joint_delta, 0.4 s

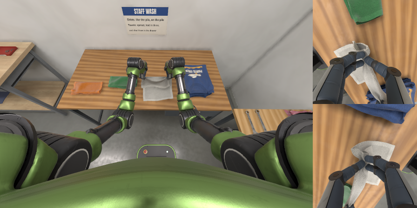R joints -10 27 86 8 -68 166, 700 -102 987, 10 0 -99, -92 -39 -9, 0, tips 0 -8 143, 12 8 144, -12 7 144. L joints -10 27 86 9 -68 165, 700 103 986, 11 0 -99, 91 -40 10, 0, tips 0 7 142, 12 -8 144, -12 -8 145. Torso joints 678. Base. Head 0 63. Camera 99 0 1663, 45 0 -89, 0 -100 0

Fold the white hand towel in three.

R503502477507523488500t500518491i500486493m500487494 L497494487495523504500t500484491i500512494m500514494 B500500500
